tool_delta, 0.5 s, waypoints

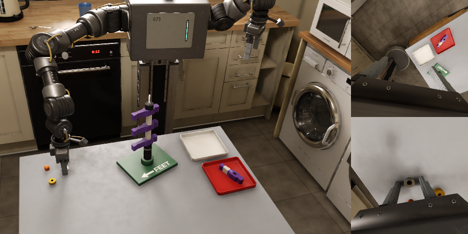R -367 1036 1053, 0 100 0, 24 0 -97, 50. L 352 622 1345, 0 100 0, -44 0 -90, 110. Camera 1050, 4 58 81, 100 -7 0

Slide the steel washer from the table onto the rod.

R500500500500500500450 L500500500
